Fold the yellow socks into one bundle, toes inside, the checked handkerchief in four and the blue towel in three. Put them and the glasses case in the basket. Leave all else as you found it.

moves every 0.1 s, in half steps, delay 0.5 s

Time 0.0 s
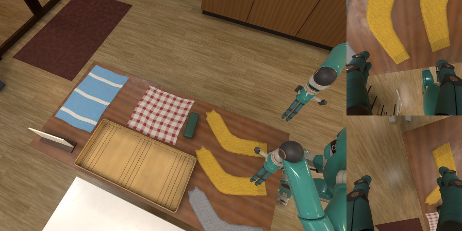C564 R642720369499600501439500420126t500425646i512574647m488574647e698677417 L595726299501600500561500579126t500575645i512426647m488426647e619694233

hold
R500496500 L500496500
R500486500e488510503 L500486500e498492500
R502472498e482510504 L500472498500500502500e498480500
R502462500e486498501 L500462498e500468500
R502452500500500502500e489488495 L502450500e500462502
R500448500e491482493 L502446500e499464506
R500456500502500500500e493480493 L500454500e498468504
R500460498e495476492 L500460498500500500500e500466500
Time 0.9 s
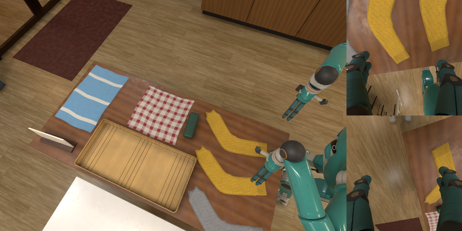C564 R642717369499600501439500420126t500425646i512574647m488574647e697678417 L595724299501600500561499579126t500575645i512426647m488426647e619694233

R500458498e499470494 L500458500500500502500e502460498
R502452498500500502500e501464494 L502452500e504454500
R502452500e503464492 L502452500e504454500
R502458500e505464491 L500456500e506456499
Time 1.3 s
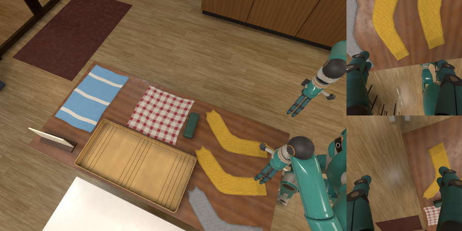C564 R643707369498600501439500421126t500425646i512574647m488574647e694676417 L595714299500600501561500579126t500575645i512426647m488426647e619686233

R500466500e505470491 L500464500e504462500
R500466500e505470491 L500466500500500502500e504464498
R500458498e507464489 L500458498e506458497
R502456498e508462485 L502454500e506456499
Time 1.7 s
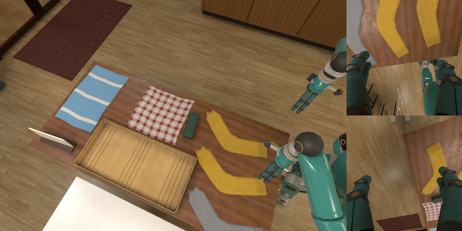C564 R643697369498600502439500421126t500425646i512574647m488574647e694670415 L596704299499600501561500579126t500575645i512426647m488426647e619678234

R502460500e510464485 L502458500e506458499
R500460500e512464481 L500458500e508458501
R498464502e514468478 L498462500e508462503
R496474502e516474476 L498474500500500498500e509466505
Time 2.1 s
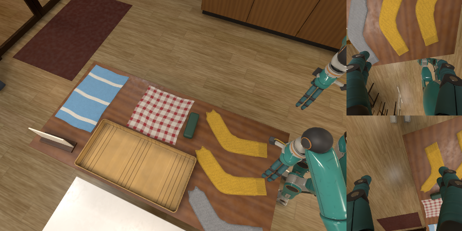C564 R643688369498600502439500420126t500425646i512574647m488574647e695663413 L596696299499600501561500579126t500575645i512426647m488426647e620669234

R496488502500500498500e514486476 L496488502e507476505
R494504503498500498500e503504486 L494502505498500498500e499496510
R494510505498500498500e496514496 L496510502e493508509
L498504502
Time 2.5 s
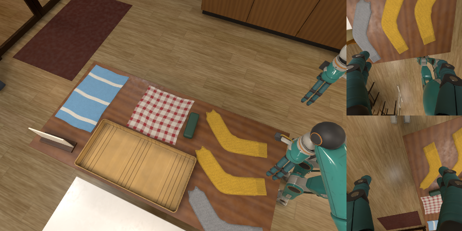C564 R643679369498600502439500420126t500425646i512574647m488574647e697654410 L596686299499600501561500579126t500575645i512426647m488426647e621660234

hold
hold
L502496498500500500500
B502498500
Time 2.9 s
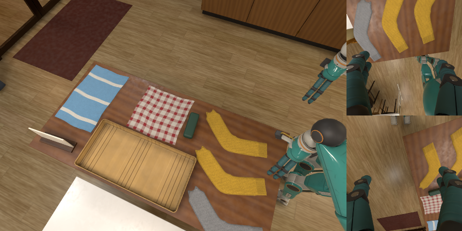C564 R642678369499600500439500420126t500425646i512574647m488574647e700651405 L595685299501600500561499579126t500575645i512426647m488426647e623655235

B505493500
B509487500
B513481501
B517476501
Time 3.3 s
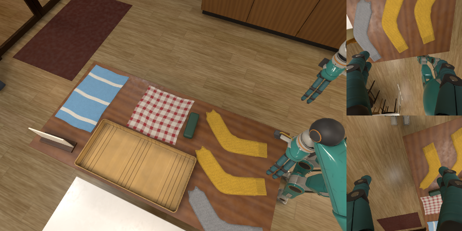C564 R642678369499600500439500420126t500425646i512574647m488574647e699653405 L595685299500600500561500579126t500575645i512426647m488426647e622656236

B521472501
B523469500
B525466500
B526464501
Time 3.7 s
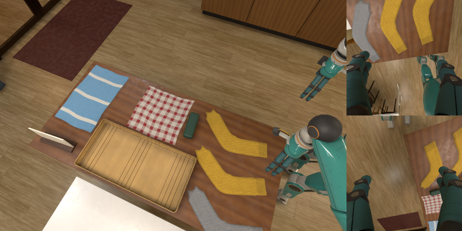C564 R642678373499600501439500420126t500425646i512574647m488574647e699653409 L595685303501600500561499579126t500575645i512426647m488426647e622656239

B526464501
B525464501
B525466501
B523468501
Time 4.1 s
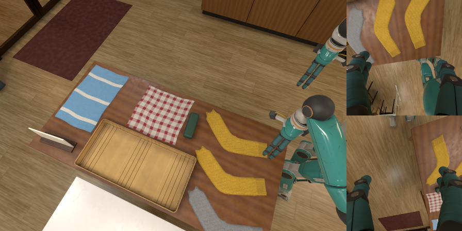C564 R642678389499600501440500420126t500425646i512574647m488574647e699652423 L595685319501600500561499580126t500575645i512426647m488426647e622656253

R500500498 B521471500
B517475500
B514481500
B510486501
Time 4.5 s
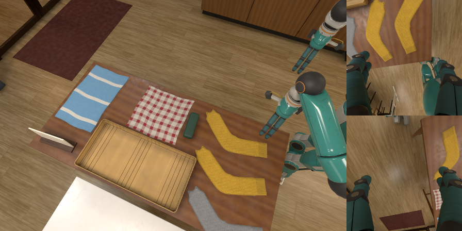C564 R643678408499600500440500420126t500425646i512574647m488574647e699652442 L596685338501600500560500580126t500575645i512426647m488426647e623656272

B506492501
B503497501
B502498503
B503496509
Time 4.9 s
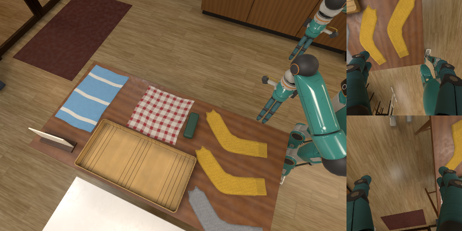C564 R643678423499600500440500420126t500425646i512574647m488574647e700652457 L596685353501600500560500580126t500575645i512426647m488426647e623656287

B506493516
B509490522
B511488528
B513486534
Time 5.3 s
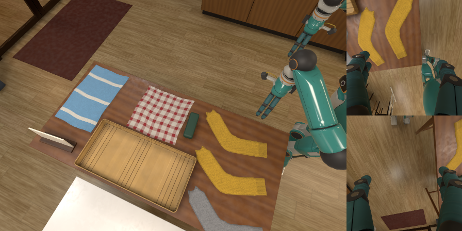C564 R643678426499600500440500420126t500425646i512574647m488574647e699653462 L596685356501600500560500580126t500575645i512426647m488426647e623656292

B516484540
B518481545
B520479551
B522477556
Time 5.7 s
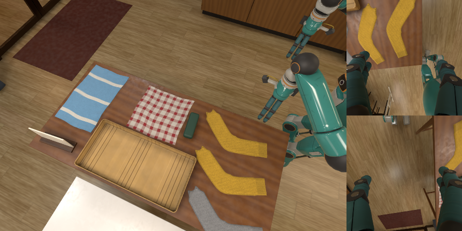C564 R639678425499600501444500417126t500425646i512574647m488574647e695652464 L596685352501600500556500583126t500575645i512426647m488426647e627656291

B524476560
B526474564
B527473568
B529471572
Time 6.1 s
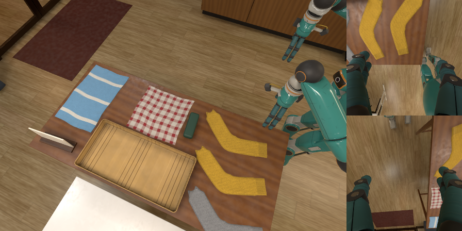C564 R632678423499600501455500411126t500425646i512574647m488574647e683652468 L598685345501600500545499589126t500575645i512426647m488426647e635656288

B530470575
B532469578
B533468581
B534467583
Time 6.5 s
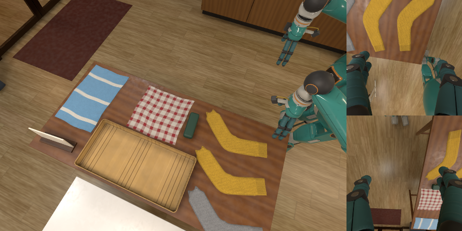C564 R621678417499600500472500404126t500425646i512574647m488574647e663652471 L602685335500600500528499596126t500575645i512426647m488426647e648656286

B534467584
B535467585
B535466586
B535466587
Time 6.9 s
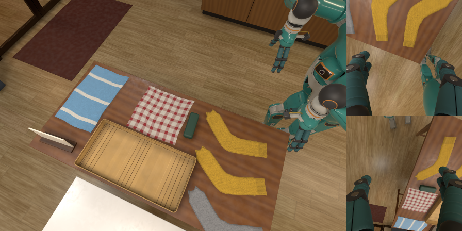C564 R609678408499600500495500400126t500425646i512574647m488574647e639652470 L609684324500600500505500600126t500575645i512426647m488426647e665656286

B535466587
B535466586
B535466584
B534467583
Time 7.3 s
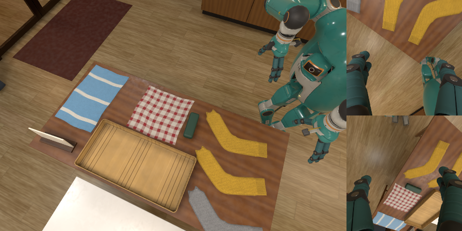C564 R599678395499600500520500402126t500425646i512574647m488574647e612652463 L620684313500600501480500598126t500575645i512426647m488426647e684656291

B533468581
B532469579
B531470577
B529471573
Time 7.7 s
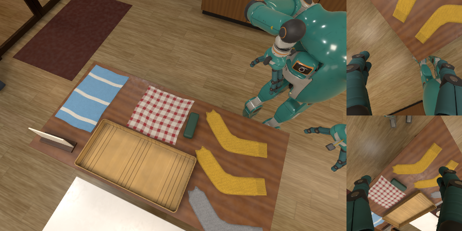C564 R592678379499600500545500410126t500425646i512574647m488574647e588652448 L634684306500600501456500590126t500575645i512426647m488426647e701656300

B528472569
B526473566
B524475562
B522477557
